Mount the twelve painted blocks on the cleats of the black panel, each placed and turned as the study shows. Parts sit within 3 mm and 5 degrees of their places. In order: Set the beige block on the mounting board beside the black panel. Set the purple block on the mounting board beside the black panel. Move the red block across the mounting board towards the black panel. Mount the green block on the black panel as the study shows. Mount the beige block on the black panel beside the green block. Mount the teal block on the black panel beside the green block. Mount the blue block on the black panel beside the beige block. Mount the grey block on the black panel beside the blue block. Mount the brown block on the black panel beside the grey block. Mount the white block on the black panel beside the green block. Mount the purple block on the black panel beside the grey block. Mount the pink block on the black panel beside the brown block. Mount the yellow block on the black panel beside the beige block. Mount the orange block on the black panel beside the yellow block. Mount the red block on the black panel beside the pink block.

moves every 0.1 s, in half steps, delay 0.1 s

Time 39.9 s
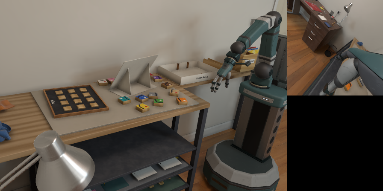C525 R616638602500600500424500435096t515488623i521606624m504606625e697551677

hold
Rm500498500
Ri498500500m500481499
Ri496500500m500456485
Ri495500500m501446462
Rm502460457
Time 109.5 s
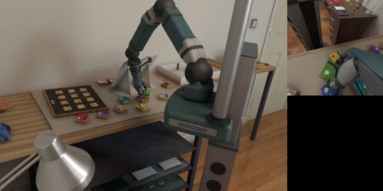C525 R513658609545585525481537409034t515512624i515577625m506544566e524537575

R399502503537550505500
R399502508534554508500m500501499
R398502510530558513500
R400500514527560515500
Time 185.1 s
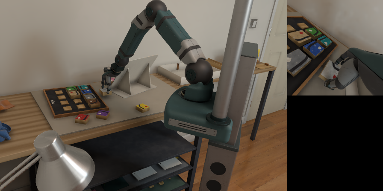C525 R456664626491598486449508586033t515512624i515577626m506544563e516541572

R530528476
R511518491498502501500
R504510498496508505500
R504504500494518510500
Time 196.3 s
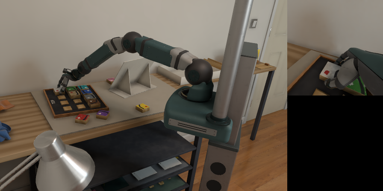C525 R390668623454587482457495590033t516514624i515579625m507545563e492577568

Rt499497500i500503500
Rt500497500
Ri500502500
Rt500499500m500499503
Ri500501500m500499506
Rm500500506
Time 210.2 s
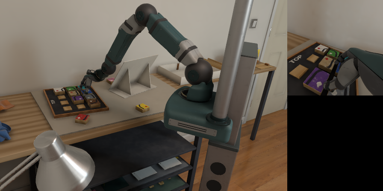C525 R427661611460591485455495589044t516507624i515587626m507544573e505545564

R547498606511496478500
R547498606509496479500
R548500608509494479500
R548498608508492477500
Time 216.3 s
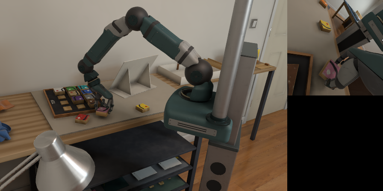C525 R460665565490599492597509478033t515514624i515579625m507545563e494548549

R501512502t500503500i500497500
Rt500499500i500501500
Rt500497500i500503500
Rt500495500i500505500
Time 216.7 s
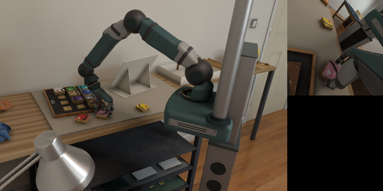C525 R460670565489599492597509478035t515512624i515581625m507545563e493550550

Rt500493500i500507500m500499505
Rt500495500i500505500m500498507
Rt500498500m500498507
Rm500500506
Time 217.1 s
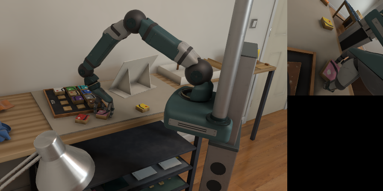C525 R460670565489599492597509478044t515506624i515587625m507543569e493550550

hold
Rm500501503
hold
hold
R500482500
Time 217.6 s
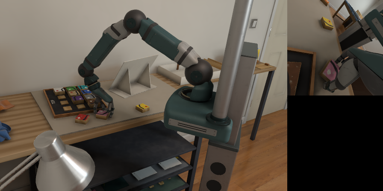C525 R460670565489599492597509478044t515506624i515587625m507544574e493550550

R500462500
R500442500
R502434499497496504500
R503448501492484511500
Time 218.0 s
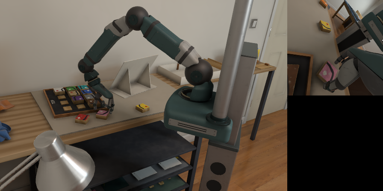C525 R460665565489599492597509478044t515506624i515587625m507544574e496545549

R504472503488470520500
R503492505485456531500
R503500505484444536500
R505502504486438537500
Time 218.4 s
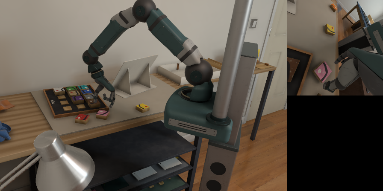C525 R460656565477595481597523498044t515506624i515587625m507544574e503536548

R502504504491436537500
R502506504495436537500
R499504503499434535500
R498504501501432531500
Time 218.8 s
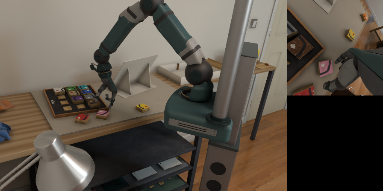C525 R460656565466585460579549538044t515506624i515587625m507544574e510530548

R498504501508430530500
R498504501511430528500
R498502501515428526500
R498502501518428524500
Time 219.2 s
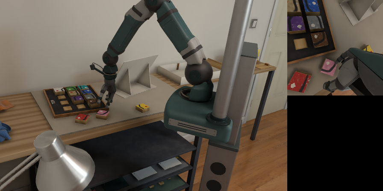C525 R460657565472580447537560571044t515506624i515587625m507544574e514526547

R497500499522428522500
R496500497526428522500
R496502497529428520500
R498502496532428517500
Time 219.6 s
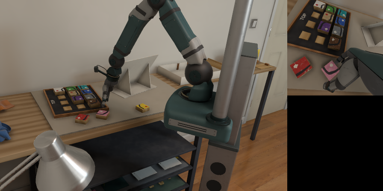C525 R460657565486584447490552585044t515506624i515587625m507544574e517524546

R497500495536428515500
R498500492540430514500
R500502491543432513500
R500502491545432512500
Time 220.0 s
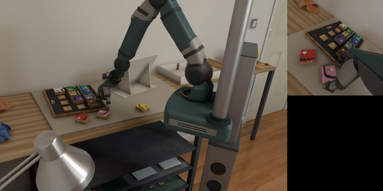C525 R460658565499595470434522572044t515506624i515587625m507544574e517523545

R500504491549434510500
R500516491546442509500
R501526493540454506500
R500532496525472504500
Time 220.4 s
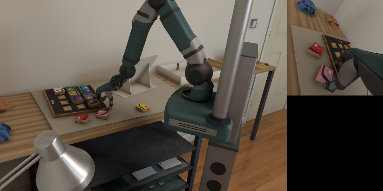C525 R460660565498600505407497536044t515506624i515587625m507544574e515524544

R501530497513486502500
R501520497
hold
hold
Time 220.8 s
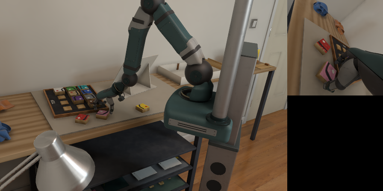C525 R460665565495598517403491522044t515506624i515587625m507544574e509529546

R500498500500500500500
R500502500
R500510500
R501520502t500504500i500495500
R499522503
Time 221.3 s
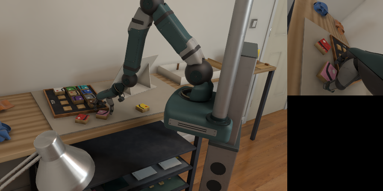C525 R460666564495598517403491522044t515506624i515587625m507544574e509530546

R498516501t500504500
R500508500t500504500i500495500
Rt500504500i500495500
Ri500495500
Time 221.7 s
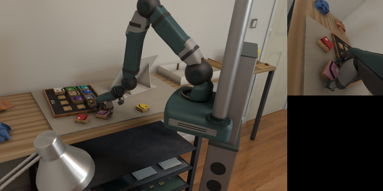C525 R460670565495598517403491522037t515511624i515582625m507544574e506533547

Rt501500500i500499500
Rt501504500i501496500m500500499
Rt501509499i501492499m500500497
Rt500511499i501490499
R500500500495508503500m500500497
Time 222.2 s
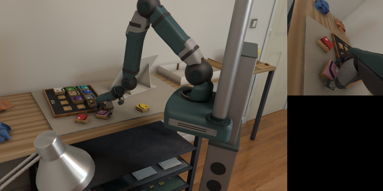C525 R460670565495598517403491522034t515512624i515579626m507544573e506533547

R501500502485520506500t500511499i501488499m500500497
R501500506474534510500m500500497
R502502508463548516500m500500497
R506502506461554524500
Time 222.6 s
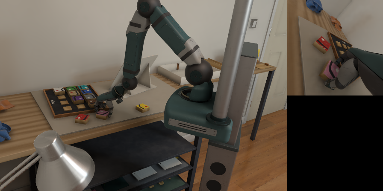C525 R460670565492599507407490536033t515513624i516578626m507544569e506533548

R507502505461554528500m500500497
R507504505462552535500
R509506504463552541500t502511499m500500497
R511508503467548548500
